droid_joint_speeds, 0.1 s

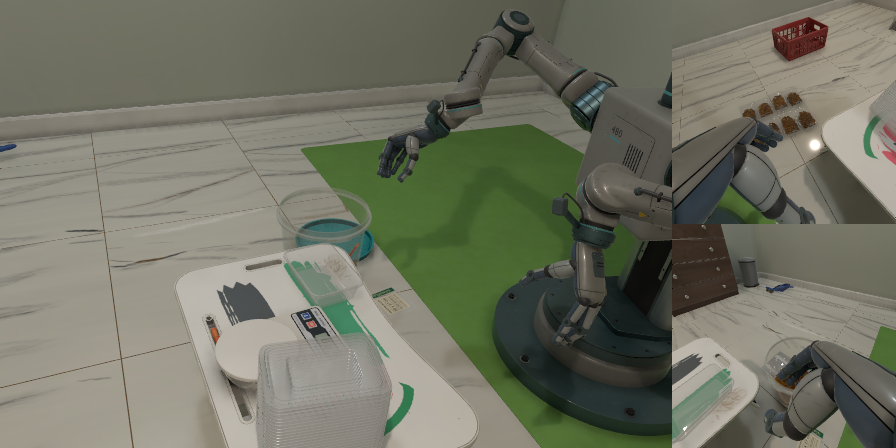R joints 135 53 44 122 44 72 -56, 570 -168 453, 39 44 -81, 58 -80 -16, 43, tips 15 17 122, 21 74 123, 4 75 123, -12 76 120, -28 77 107. L joints 170 79 13 142 38 111 -48, 413 289 420, 46 -26 -85, 17 -91 37, 93, tips 15 10 122, 21 -103 119, 4 -105 123, -13 -106 119, -28 -102 98. Torso joints 246. Camera 902 923 1002, -16 -84 -52, -99 15 6

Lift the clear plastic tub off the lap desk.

[-0.24, 0.03, -0.06, -0.12, -0.40, -0.77, -0.18, 0.60, 0.000, -0.054, -0.010, 0.000, -0.020, -0.010, 0.000, 0.000, 0.000, 0.000, 0.000, 0.000, 0.000, 0.000, 0.000, 0.01, 0.01, -0.01, 0.00, -0.01, 0.01, -0.01, 0.00, 0.000, 0.000, 0.000, 0.000, 0.000, 0.000, 0.000, 0.000, 0.000, 0.000, 0.000, 0.000, 0.000, 0.000, 0.000, 0.000]
